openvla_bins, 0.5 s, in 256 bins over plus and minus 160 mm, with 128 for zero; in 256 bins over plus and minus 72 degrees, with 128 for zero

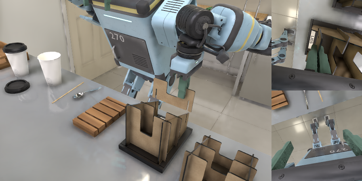R -150 -326 830, -3 85 53, -77 -35 53, 110. L 138 8 644, -2 85 53, -58 42 -70, 2. Base. Camera 497, 3 -85 -53

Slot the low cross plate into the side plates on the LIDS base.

128 128 128 128 128 128 255 127 147 139 128 127 128 0 128 128 128
